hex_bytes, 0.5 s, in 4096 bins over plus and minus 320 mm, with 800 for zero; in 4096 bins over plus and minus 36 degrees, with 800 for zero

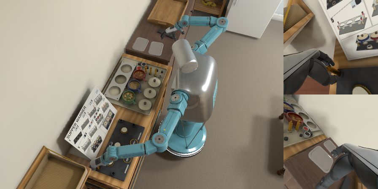R 273 1404 1546, 0 100 0, -98 0 17, 96, tips 15 -12 123, 21 106 124, 4 106 125. L -235 1513 474, 0 100 0, 96 0 27, 33, tips 15 -22 125, 24 -70 126, 7 -69 125. Base. Camera 1579, 2 82 57, 100 -3 0

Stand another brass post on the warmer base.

8008008008008008000008008008008008008008008008008F88AF6D88078079168D5800800800800800800800800800800800800
